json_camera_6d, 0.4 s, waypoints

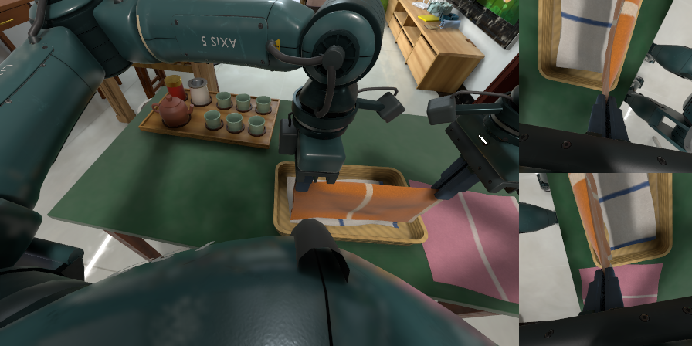R 295 27 338, 0 62 78, 7 -78 62, 3. L 70 14 345, 0 62 79, -7 78 -62, 3. Base. Head 12 52. Camera 456, 0 -62 -79
{"right": {"position": [0.295, 0.027, 0.338], "rotation": [-0.997, -0.055, 0.050, 0.074, -0.783, 0.618], "gripper": 0.003}, "left": {"position": [0.070, 0.014, 0.345], "rotation": [0.998, 0.055, -0.039, -0.067, 0.784, -0.618], "gripper": 0.003}, "base": [0.000, 0.000, 0.000], "head": [0.210, 0.907]}

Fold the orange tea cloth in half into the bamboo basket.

{"right": {"position": [0.295, 0.026, 0.338], "rotation": [-0.997, -0.055, 0.051, 0.075, -0.782, 0.619], "gripper": 0.005}, "left": {"position": [0.070, 0.014, 0.345], "rotation": [0.998, 0.055, -0.040, -0.067, 0.783, -0.618], "gripper": 0.005}, "base": [0.000, 0.000, 0.000], "head": [0.210, 0.907]}
